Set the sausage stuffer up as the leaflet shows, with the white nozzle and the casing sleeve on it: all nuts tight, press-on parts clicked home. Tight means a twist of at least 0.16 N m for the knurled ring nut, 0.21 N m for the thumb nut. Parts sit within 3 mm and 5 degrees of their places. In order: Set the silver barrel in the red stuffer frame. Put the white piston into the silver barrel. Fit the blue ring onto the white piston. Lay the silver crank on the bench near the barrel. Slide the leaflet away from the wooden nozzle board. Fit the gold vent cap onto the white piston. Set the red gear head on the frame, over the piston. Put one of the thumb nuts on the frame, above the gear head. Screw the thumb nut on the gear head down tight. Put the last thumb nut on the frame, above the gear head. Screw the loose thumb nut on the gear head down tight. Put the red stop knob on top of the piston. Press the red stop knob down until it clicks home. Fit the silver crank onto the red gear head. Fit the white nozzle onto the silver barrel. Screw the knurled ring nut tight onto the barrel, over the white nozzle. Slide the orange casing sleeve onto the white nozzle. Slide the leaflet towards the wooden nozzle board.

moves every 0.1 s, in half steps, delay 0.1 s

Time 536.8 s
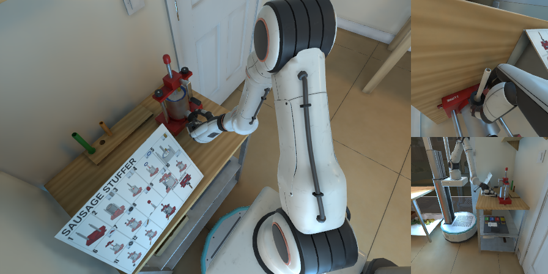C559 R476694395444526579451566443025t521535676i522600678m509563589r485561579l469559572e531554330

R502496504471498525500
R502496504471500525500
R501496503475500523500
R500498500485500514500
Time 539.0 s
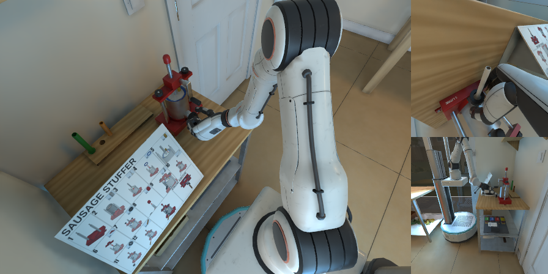C559 R476693396442527577449561440032t521531676i522606678m509563593r486560581l468558574e533554332

R494476487i500495499r499499502l501500501
R480498475i500493499
R473524463i501493499
R488530484i500498500m500500502r500500502l501499502
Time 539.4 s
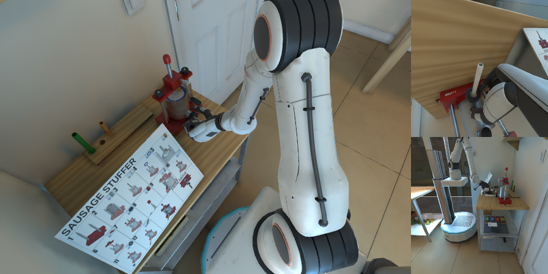C559 R474690393445524580454572447031t521530676i521603678m509562595r486558584l469558576e529550327

R513516514i500502500m500499506r500500503l501498503
R524522526t503503500l501499503
R523526525498498499500t504504500r500500503l501500502
R521508524t505506500
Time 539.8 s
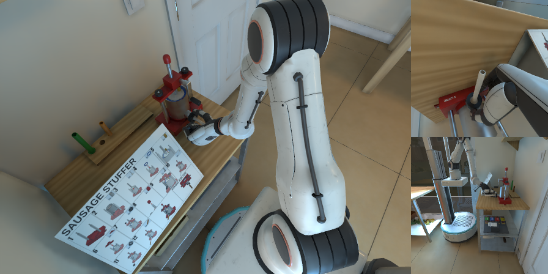C559 R475695394445523580454572448035t518526676i522602678m509561600r486558587l469556579e529554331

R517480519t504507500
R505470503r500499501l500500501
R493472489t499499500m500500502r500499502l500500502
R487470483r500500502
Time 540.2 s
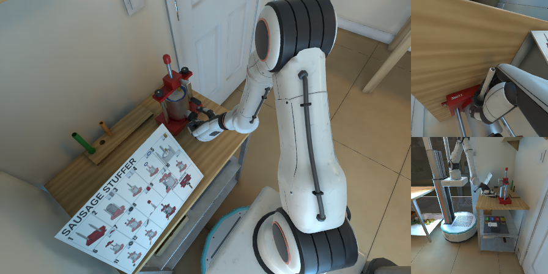C559 R478694397445525580455572447031t523532677i522606678m509561600r486558589l469556581e531554331

R488470484i500496500r500500502
R480496475i500495500
R474526466i500494500
R490530485i500498500m500500501r500500501l501499501
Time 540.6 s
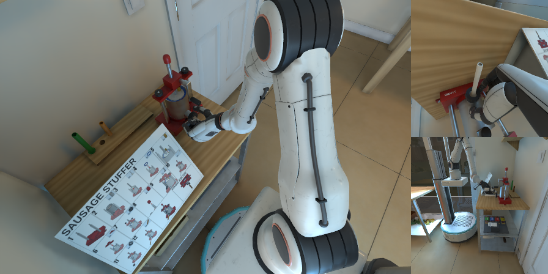C559 R474690393445525580455572447031t522530677i522604678m509561602r486557591l469556582e529550326

R514520513i500501500m500500502r500500502
R522522526
R520526525t504504500
R522506522t504506500
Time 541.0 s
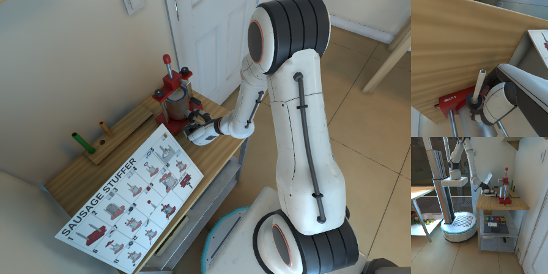C559 R474696394445524580455572447035t519526677i522603678m509561604r486557593l470555583e529554331

R519480518t503507500
R506470506t501503500
R491472488t500499500m500501501l500500501
R487470483t499498500
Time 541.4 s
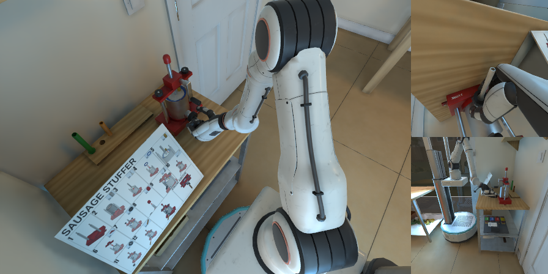C559 R478694398445525580455572447031t522532677i522606679m509561604r486557593l470555583e531554331

R488472484i500495499
R480498475i499494499
R472526465i500494499
R488530484i500498500
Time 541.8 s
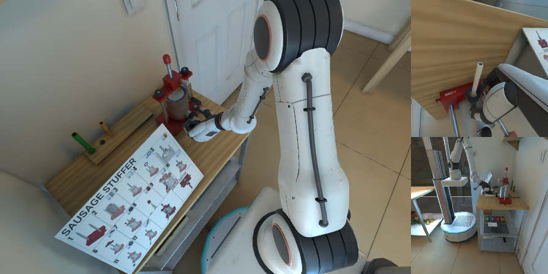C559 R474690393445525580455572447032t522530677i521603678m509562605r486557593l469555584e529550326

R513520514i500501501
R523522527
R523526525t504505500i500501500
R522506522t504506499
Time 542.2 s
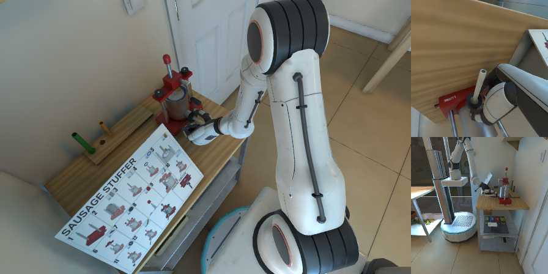C559 R474696394445524580455572447036t518525677i521603679m509562605r486557593l469555584e528554331

R519480518t503507499
R505470503
R491472488t500499500
R486470485t499498500i500496499
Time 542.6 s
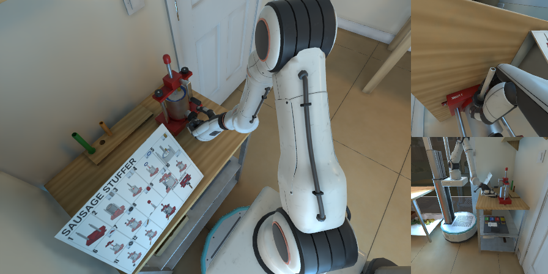C559 R478694398445525580455572447031t522532676i522606678m509562605r486557593l469555584e531554331

R488472484
R480498475i500494499
R471526462i500494500
R479526469i500498500
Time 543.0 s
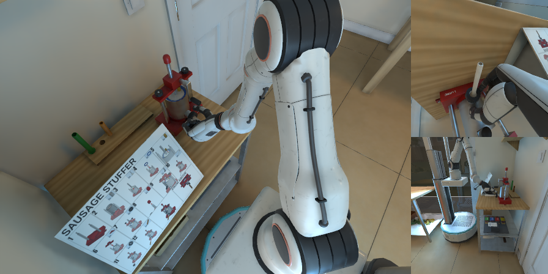C559 R474690394445525580455572447032t522530676i522603678m509562605r486557593l469555584e529550327

Ri500501500r500500501
Rt501504500
R501502498t501505500
R502502501t501506500
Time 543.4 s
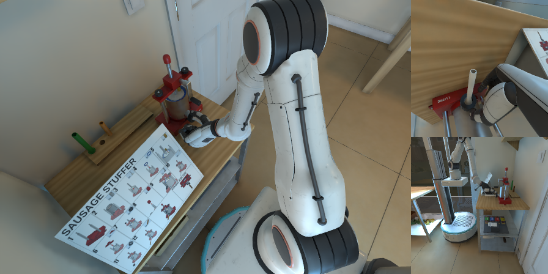C559 R471694390445524580454572447035t520526677i522602678m509562605r486557594l469555584e526552328

R512508512
R521514524t502507500
R523524527
R520528525t507508500
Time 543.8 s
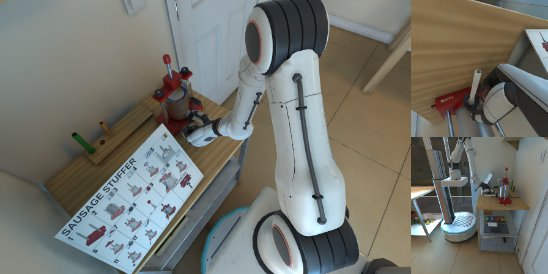C559 R473695392445524580455572447035t517526677i522603678m509562605r486557594l469555584e528553329

R519510523t507510499
R518484517t505511499
R507472504
R493472489t499498500
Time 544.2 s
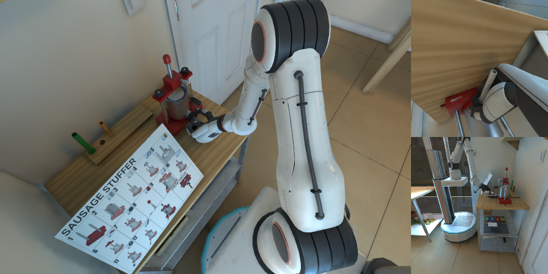C559 R477696398445524580455572447028t524534677i522603678m509562605r486557594l469555584e531555332

R487470483t497495500
R488472484
R480498475i499496500
R472526465
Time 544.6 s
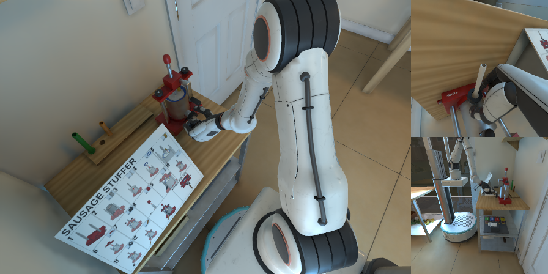C559 R475691395445525580455572447032t522532676i522606678m509562605r486557594l469555584e530550327

R489532482i500498500
R514518513t500501500i501500500
R524522526t503506500
R522528526497498501500
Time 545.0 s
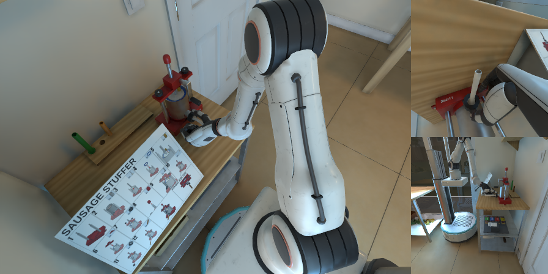C559 R473695393445524580455572448036t518525677i521603678m509562605r486557594l469555584e528553329

R519508523t505508500i499500500
R518482520t504509499
R507470504
R493472489t499499500
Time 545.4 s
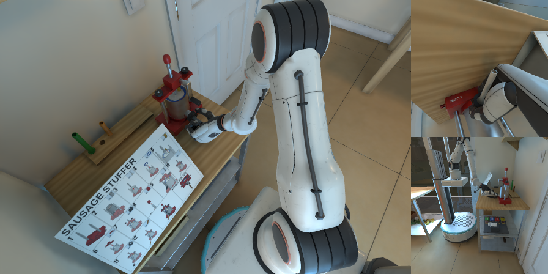C559 R477696398444524579455571446030t523532677i521603678m509562605r486557594l469555584e531555332

R487472483
R488472484t498497500
R478498474i500496499
R472526465i501495499
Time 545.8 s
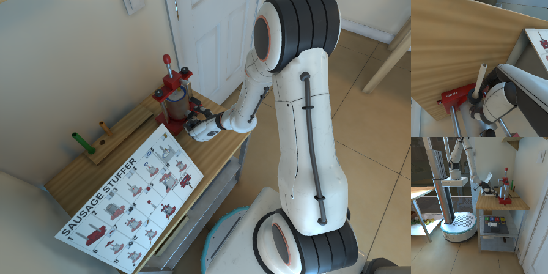C559 R475691395444525579455571446032t522531677i521606678m509562605r486557594l469555584e530551327

R489532482i500498500
R514518513i500500501
R524522526t503506500
R521526524t505507500
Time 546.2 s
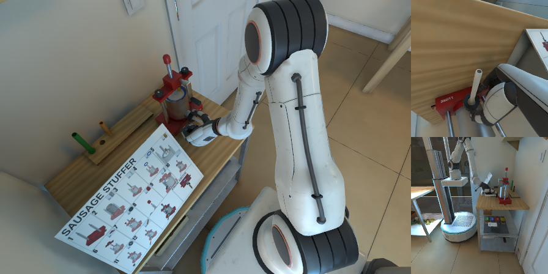C559 R473695393445524580455572447037t518525677i521603678m509562605r486557594l469555584e528554330

R521508524t505509500
R518482520t504510500
R507470504
R492472486t500499500
